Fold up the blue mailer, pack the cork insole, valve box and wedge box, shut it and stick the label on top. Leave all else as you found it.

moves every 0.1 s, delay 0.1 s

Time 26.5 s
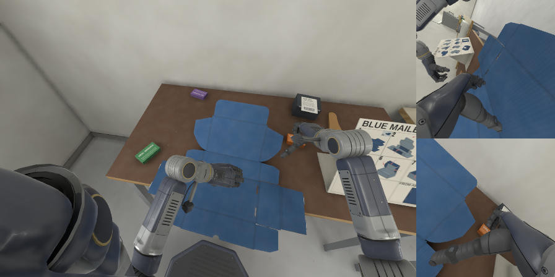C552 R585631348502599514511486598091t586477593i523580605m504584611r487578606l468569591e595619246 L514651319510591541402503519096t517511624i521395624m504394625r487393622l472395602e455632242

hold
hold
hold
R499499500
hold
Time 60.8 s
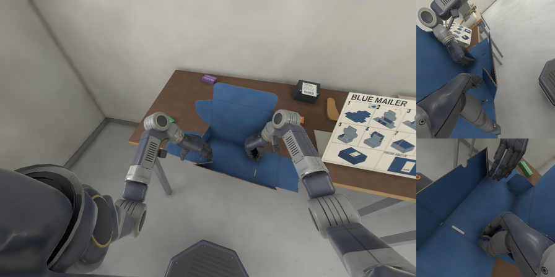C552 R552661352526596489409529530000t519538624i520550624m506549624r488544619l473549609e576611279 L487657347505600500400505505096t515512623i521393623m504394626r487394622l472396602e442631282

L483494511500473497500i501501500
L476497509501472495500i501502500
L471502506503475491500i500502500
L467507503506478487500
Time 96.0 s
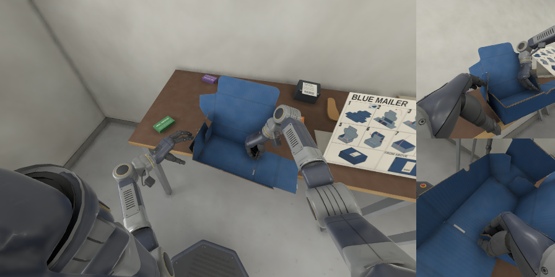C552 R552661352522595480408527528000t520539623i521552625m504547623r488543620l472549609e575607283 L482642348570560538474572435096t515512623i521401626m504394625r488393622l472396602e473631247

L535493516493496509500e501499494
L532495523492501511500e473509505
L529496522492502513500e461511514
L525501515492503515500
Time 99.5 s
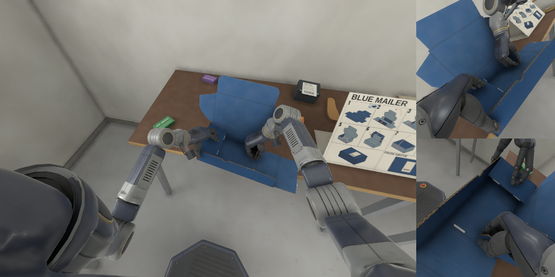C552 R552661352522596480408527528000t520539623i521552625m504547623r488543620l472549609e574607283 L498648356527596507425525438091t516506624i521404627m504397625r488394621l472398603e433631274

L484497502500517506500t499499500m500505500l500503502
L488498504500518505500r500506501l500504502e478484526
L495501506500518505500i501493498m500505500r500507501e482482531
L502503508500518504500i501491498m500506500r500507501
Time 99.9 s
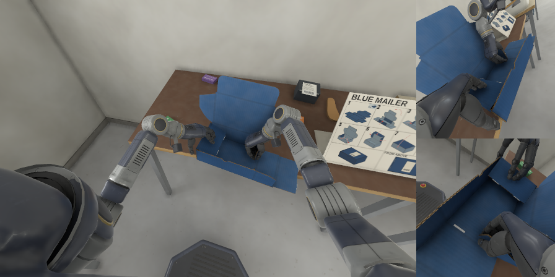C552 R552661352522595480408527528000t520539623i521552625m504547623r488543620l472549609e574607283 L494647358520598501410519461088t516505624i521404627m504400625r488399621l472402606e424624286

L508505509500518504500m500506500l500502501
L511507509500519504500m500506500r499506500
L511508507501520504500m500506500r499505500l500502501
L510507507501519504500m500506501r500505500l501503501
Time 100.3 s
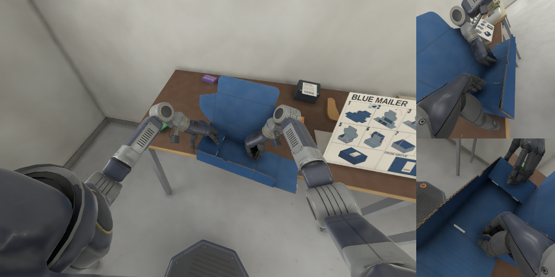C552 R552661352522595480408527528000t520539623i521552625m504547623r488543620l472549609e574607283 L497649361514599498402513489089t516505624i521396625m504406625r487406621l472404607e424616299

L509507507502518504500t500492502i499506502m500502501r500502500
L507506506502518503500r500501500
L504504506502518503500t500493501
L502503505502518504500
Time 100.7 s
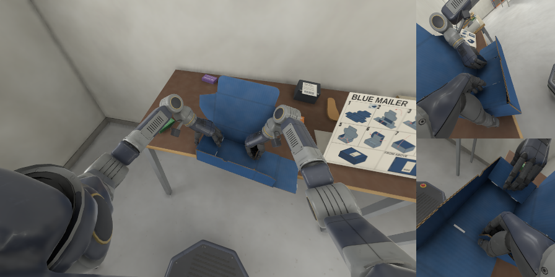C552 R552661352522595480408527528000t520539623i521552625m504547623r488543620l472549609e574607283 L499651363509600498401509513079t516499626i521401626m504408625r487408621l473406607e427612308

L502505504502518504500
L501508503501515504500
L499508502501510503500
L498509502501506503500e503494506
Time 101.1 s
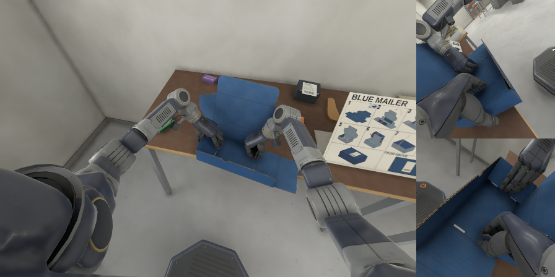C552 R552661352522595480408527528000t520539623i521552625m504547623r488543620l472549609e574607283 L499653365503600499408503538077t516497626i521402627m504407625r487408621l473406607e433605316

L498510502501502503500m500501500e501496504
L498509502
L498508501
L497507501500500501500
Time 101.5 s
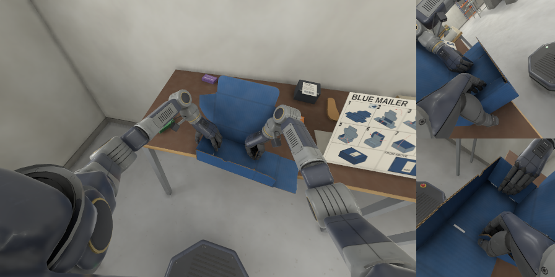C552 R552661352522595480408527528000t520539623i521552625m504547623r488543620l472549609e574607283 L498656365501600500408501540077t516497626i521402627m504407625r487408621l473406607e433604317

L497506502
L498505502
L498505501
L498504501
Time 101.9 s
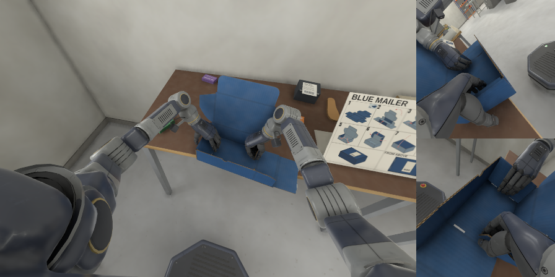C552 R552661352522595480408527528000t520539623i521552625m504547623r488543620l472549609e574607283 L497659366500600500408500540077t516497626i521402627m504407625r487408621l473406607e433605317

L497504502
L498502502t500499500i500501500
L498501502t500498500m500502500
L497501502t500496500i500502500m500503500r500501500
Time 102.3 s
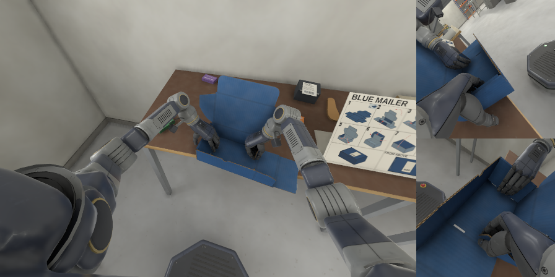C552 R552661352522595480408527528000t520539623i521552625m504547623r488543620l472549609e574607283 L495659367500600500408500540076t516496626i520403627m504406625r487408621l473406607e433605317

L497501502t500496500i500502500r500502500
L498500501t500498500l500501501
L499500501t500501500i500500499
L499500501m500504500l500502501
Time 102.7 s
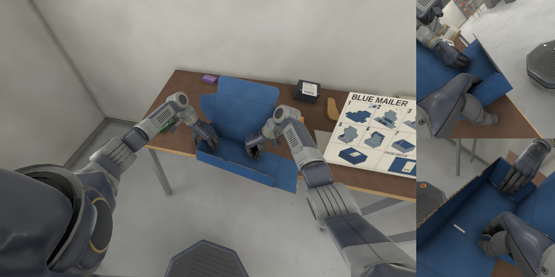C552 R552661352522595480408527528000t520539623i521552625m504547623r488543620l472549609e574607283 L494660367500600500408500540072t516493626i520405627m504407625r487409621l473407608e433605316

hold
hold
Lr500502500
hold
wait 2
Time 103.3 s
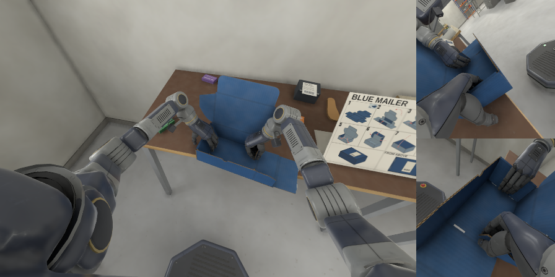C552 R552661352522595480408527528000t520539623i521552625m504547623r488543620l472549609e574607283 L494660367500600500408500540073t516494626i521405626m504408625r487410621l473408608e433605316

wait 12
Lt500500499
hold
Lt500499500i500501501m500503500r500502500l500501500
Lt500498500i500503500m500505500l500502501
hold
hold
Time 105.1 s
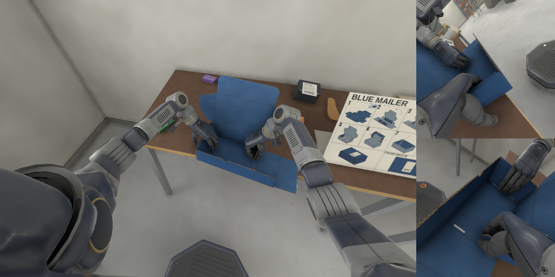C552 R552661352522595480408527528000t520539623i521552625m504547623r488543620l472549609e574607283 L494660367500600500408500540071t516493625i520406626m504409626r487410621l473410609e433605316

Lt500498500i500501500m500504500l500502500
Lm500505500r500501500
hold
Lt500498500i500501500r500501500l500501500
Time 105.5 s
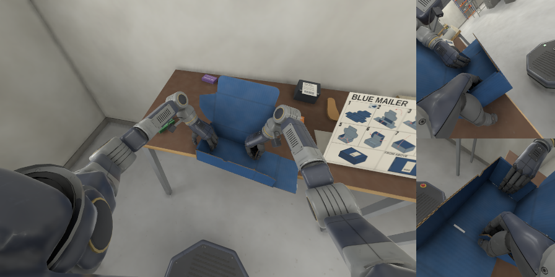C552 R552661352522595480408527528000t520539623i521552625m504547623r488543620l472549609e574607283 L494660367500600500408500540066t516491625i520408626m504411626r487412621l473412609e433605316

Lr500501500
Li500501500m500504500r500501500
Li500501500m500505499r500501500l500501500
Lt500498499i500502500r500501500l500501500
Lm500505499r500501500l500501500
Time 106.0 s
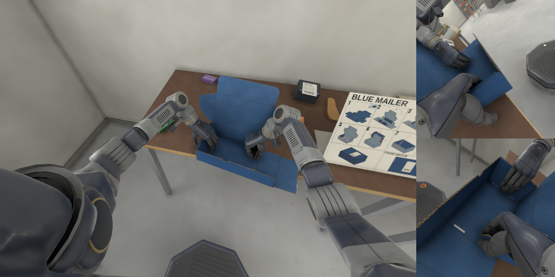C552 R552661352522595480408527528000t520539623i521552625m504547623r488543620l472549609e574607283 L494660367500600500408500540063t516489625i520410626m504412626r488413621l473413609e433605316

Lt500497500i500503500m500505500r500501500l500502500
Lt500495500i500504500m500507500r500502500l500503500
Lt500494500i500505500m500508500l500503500
Lt500493499i500505499m500508499r500502500l500503500
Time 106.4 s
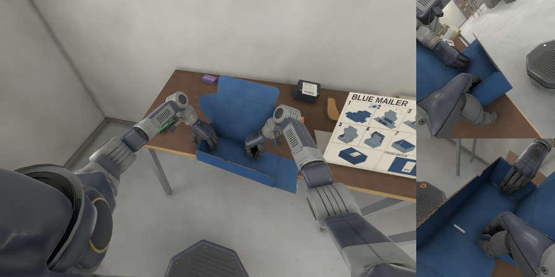C552 R552661352522595480408527528000t520539623i521552625m504547623r488543620l472549609e574607283 L494660367500600500408500540056t516485625i520414626m504416626r488414621l473416609e433605316

Lt500492498i500506499m500509499r500502500l500504500
Lt500491498i500507499m500510499l500505500
Lt500490499i500508500m500511499r500502500l500506500
Lt500491499i500508500m500511499r500502500l500505500
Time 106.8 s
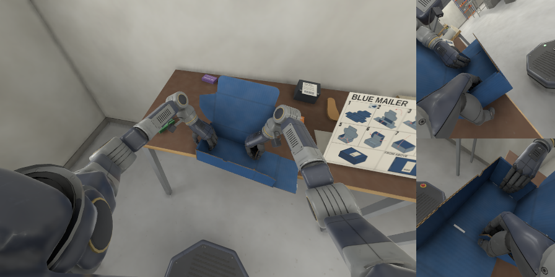C552 R552661352522595480408527528000t520539623i521552625m504547623r488543620l472549609e574607283 L494660367500600500408500540041t516476623i520419625m504420626r488416621l473421609e432605316

Lt500491498i500509499m500512498r500502500l500505500
Lt500492498i500510499m500512498r500502500l500505500
Lt500492498i500511499m501513498r500502500l500505500
Lt500493498i500511498m501513497r500503500
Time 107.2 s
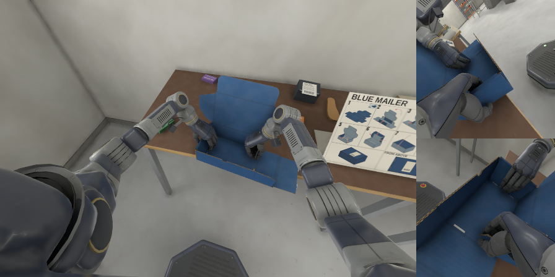C552 R552661352522595480408527528000t520539623i521552625m504547623r488543620l472549609e574607283 L495659367500600500408500540028t516466621i520424625m503424626r488418621l473427609e432605317

Lt501492498i500512498m501514497l500503500
Lt501490497r500503500
Lt501489497i500512498r500503500
Lt501488496r500503500
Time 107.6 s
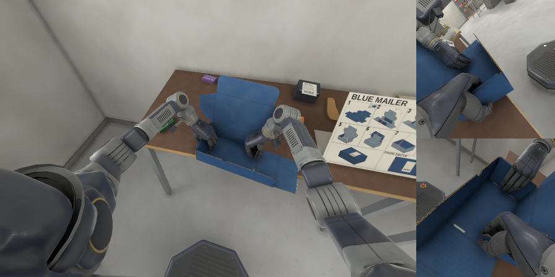C552 R552661352522595480408527528000t520539623i521552625m504547623r488543620l472549609e574607283 L495659367500600500408500540024t516465622i521426625m504426626r488421621l473431609e432605317

Lt501486495i500513497m500514496r500503500l500501500
Lt501485494i500514497m500514496r500503500l500501500
Lt502485494m500514496r500503500
Lt502484493i500513497m500514496r500503500l500502500
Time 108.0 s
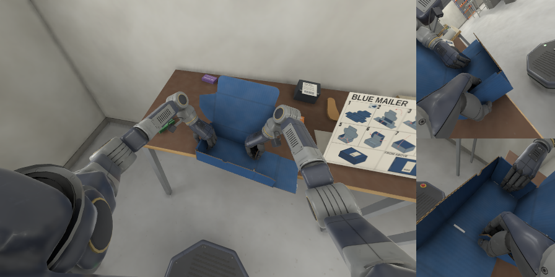C552 R552661352522595480408527528000t520539623i521552625m504547623r488543620l472549609e574607283 L494660367500600500408500540017t516462621i521430625m504430626r488425621l473432609e432605316

Lt502483493i500512497r500503500
Lt502482493i500512497m501512497r500504499
Lt502481492i499512497m501511497l500502500
Lt503480491i499512497m501511497r500503500
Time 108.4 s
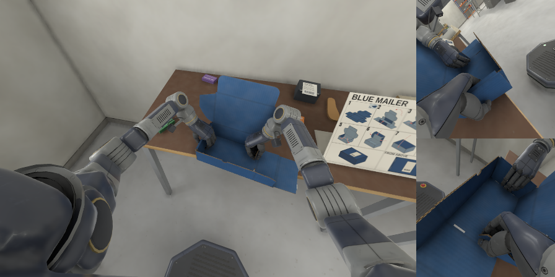C552 R552661352522595480408527528000t520539623i521552625m504547623r488543620l472549609e574607283 L494660367500600500408500540008t516459620i521436624m504436625r488429621l473433609e433605316

Lt503479490i499511496m500511496r500502500l500502500
Li500511496r500502500l500502500
Lt501490495i500505498m500505498r500501500l500501500
L503499500t500500499i500499500m500499500r500499500l500499500
L503498500t500502500i500498500m501498500r500497500l500497500
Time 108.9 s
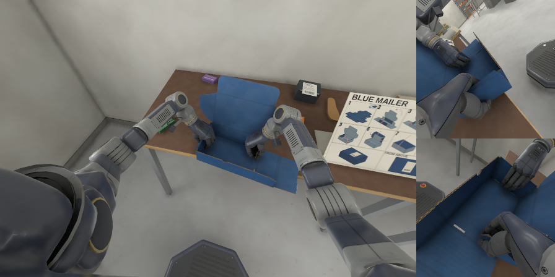C552 R552661352522595480408527528000t520539623i521552625m504547623r488543620l472549609e575607283 L494660367500600500408500540005t516458621i521438624m504438626r488432621l473436609e433604316

Lt500502500i500497500m500496500r500495500l500495500
Lt500502500i500496500m500496500r500494500l500495500
L501500500t500510502i500492501m500491500r500492500l500492500
L501493500t499516503i500494501r500495501
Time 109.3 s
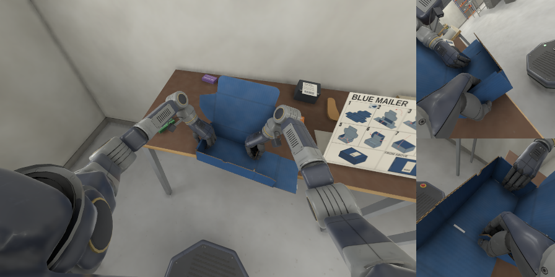C552 R552661352522595480408527528000t520539623i521552625m504547623r488543620l472549609e574607283 L494659367500600500408500540013t516462621i521434624m504434626r488427621l473431609e433604317

L500481500t499515503i500496501r500499501
L500472501i500498501r500504501
L501470501
L500472503i500499500r500503500
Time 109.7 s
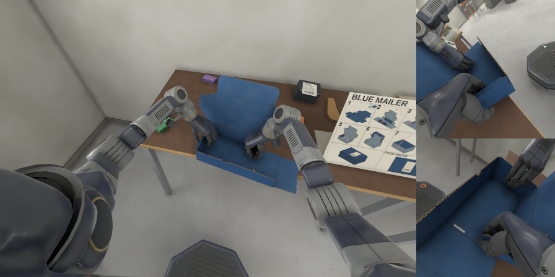C552 R552661352522595480408527528000t520539623i521552625m504547623r488543620l472549609e574607283 L494652367500600500408500540034t515477624i521429625m504427626r488424622l473425609e431603317

L498475505e496487507
L495479508
L491483511
L492493509
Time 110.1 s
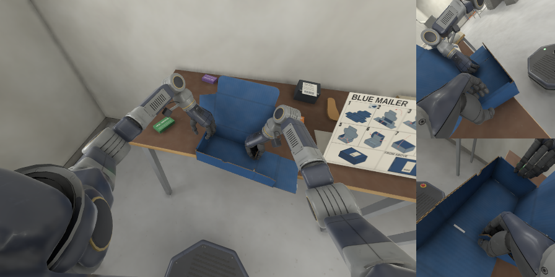C552 R552661352522595480408527528000t520539623i521552625m504547623r488543620l472549609e574607283 L492640370500600500408500540036t515478624i521428625m504427626r488427622l473425609e429597321

L496505504
L500512501
L501514500
L501516500
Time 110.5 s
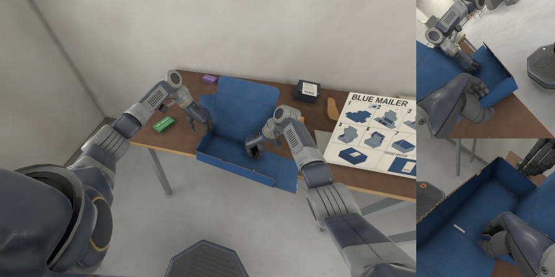C552 R552661352522595480408527528000t520539623i521552625m504547623r488543620l472549609e574607283 L490640372500600500408500540035t515478624i521428625m504428625r488427622l473425609e430597321

L500521501
L499523501i500497502
Li500496502
L497509502i500495503m499495502
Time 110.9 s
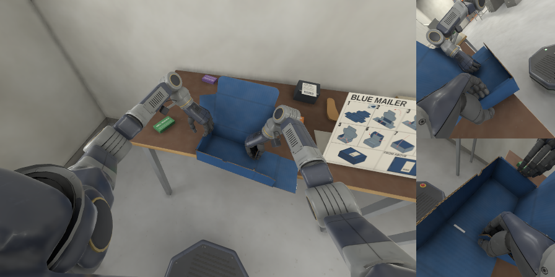C551 R552661353522596480408527529000t520539623i521552625m504548623r488544620l472549609e574606284 L491641372503600500408503540032t515478624i521431624m504431624r488427622l473425609e431598322

L497491502i500494503m499494502
L499484501i500494502m499495502e495492503
L501487500i500499500m500499500
Li500502499m500502499
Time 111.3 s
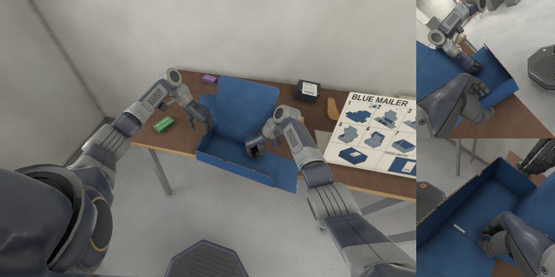C552 R552661352522596480408527528000t520539623i521552625m504547623r488543620l472549609e574607283 L490637372500600500408500540038t515478624i521425627m503425626r488427622l473425609e429595321

hold
hold
hold
L501500500
L501499499
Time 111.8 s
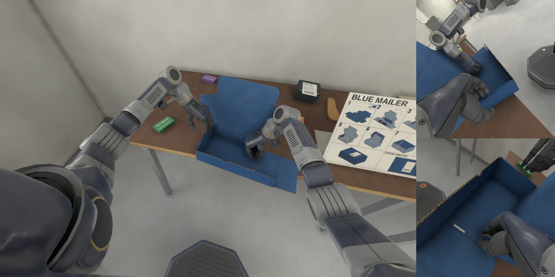C552 R552661352522596480408527528000t520539623i521552625m504547623r488543620l472549609e574607283 L490636372500600500408500540036t515478624i521428626m504427625r488427622l473425609e429595321

L501499499
hold
hold
L514500493501500499500t500493500i500508500m500507500r500508500l500507500
L526500486503500499500t500488500i500512500m500511500r500512500l500512500
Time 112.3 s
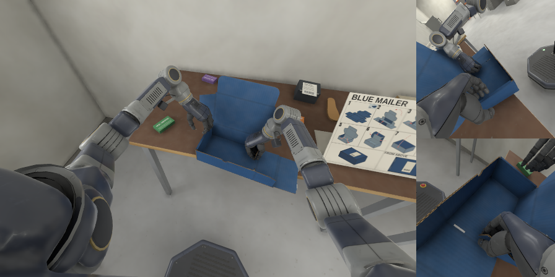C552 R552661352522596480408527528000t520539623i521552625m504547623r488543620l472549609e574607283 L490636371500600500408500540036t515478624i521428626m504427625r488427622l473425609e429595321

L530502485503501501500i500513500m500511500r500512500l500512500
L528505487503502502500t500491500i500506500r500506500l500505500
L526508490503504504500t500496500i500505500m500505500r500505500l500504500e512499505
L524510493502505505500t500501500i500502500m501500500e515495508
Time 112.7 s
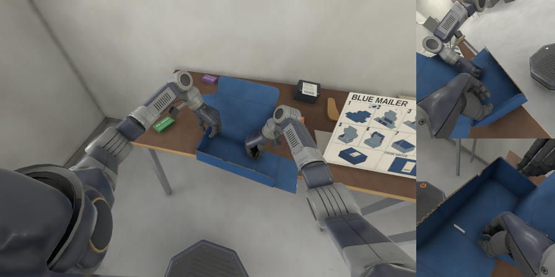C552 R552661352522596480408527528000t520539623i521552625m504547623r488543620l472549609e574607283 L503637365499600505409497542011t515466624i521440626m504439625r488440622l473437609e433598321

L521515497501505506500t501492497i500507498m501503499
L517519499500505506500t500498500i500501500m500502500
L513524502499504505500t501492498i500504499m500502500
L510528504499502504500t501487495i499506497m500503499
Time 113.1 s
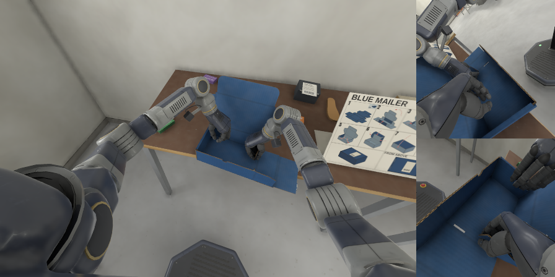C552 R552661352522596480408527528000t520539623i521552625m504547623r488543620l472549609e574607283 L510643363491599507413489548003t516461623i521445625m504442625r488442622l473440609e440597324

L507531505498500503500t499502501i500498500m500501500
L505531505497500502500t499506502m500500501
L504526504498500501500
L503519503499500501500
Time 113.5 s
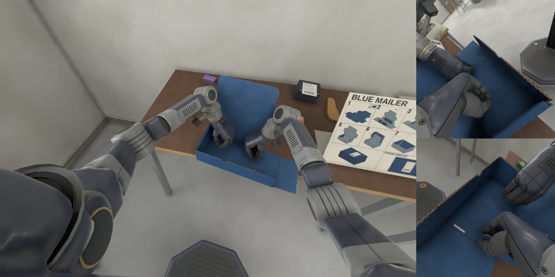C552 R552661352522596480408527528000t520539623i521552625m504547623r488543620l472549609e574607283 L513658365486599503414486550004t515462624i521443625m504443625r488443622l473440609e450598324

L502515503499499501500
L501514502
L499514502
L497513503i500496502m499495502r500499500
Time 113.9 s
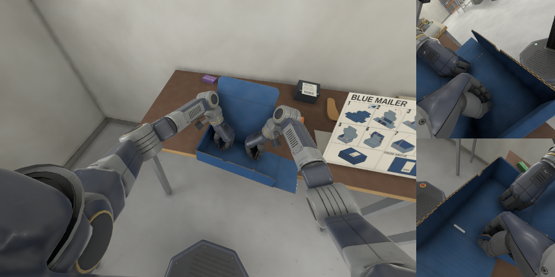C552 R552661353522596480408527529000t520539623i521552625m504547623r488543620l472549609e574606284 L515661366486599502414487550002t515463624i521447623m504447623r488444621l473440609e453598325

Li500494503m499494503
Li500493503m499492503r499497500
R504515494t500527487i498485493m501495497r500499499 Li500492503
R504510494t500510497i499495498m500498499r500499500 Li500491503m500491504
R504504495t501499500i501501500m500501500r500501500l500501500 Li500490504r500500501
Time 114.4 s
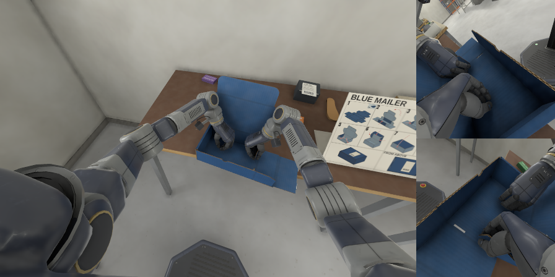C552 R552661353522595480408527528000t519539623i520552625m504548624r488544620l472549609e574606284 L515661366486599502414487550002t515464624i521447624m504446623r487442621l473440609e453598325

R503503497t502498500i504502500m500501499r500502500l500503500 Li500489504m500491505r500501500
Rt501497500i502503500m500502500r500503500l500504500 Li500488504m500490505
Rt500497500i501504500m500503500r500504500l500505500 Li500487504r501500500
R500503498500500498500t498488500i501515500m500516501r500522500l499519500 Li500486504m499489505
